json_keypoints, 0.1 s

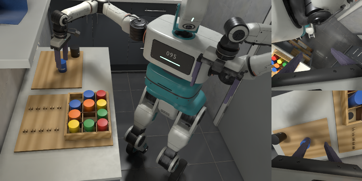R 302 -550 123, 4 -7 -100, 92 39 1, 68. L 217 214 333, 0 0 -100, 0 100 0, 128. Base. Camera 933 326 911, -62 -38 -68, -59 80 9
{"right": {"points": [298.2, -541.8, 242.6, 262.0, -567.2, 122.6, 343.0, -532.7, 123.2]}, "left": {"points": [217.0, 214.8, 453.0, 217.2, 288.5, 332.8, 217.3, 140.5, 333.2]}, "base": [0.0, 0.0, 0.000]}

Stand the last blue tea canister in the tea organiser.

{"right": {"points": [277.5, -584.4, 238.8, 235.7, -598.3, 118.8, 321.4, -577.9, 118.9]}, "left": {"points": [217.0, 214.7, 453.1, 217.2, 288.5, 333.0, 217.4, 140.5, 333.2]}}
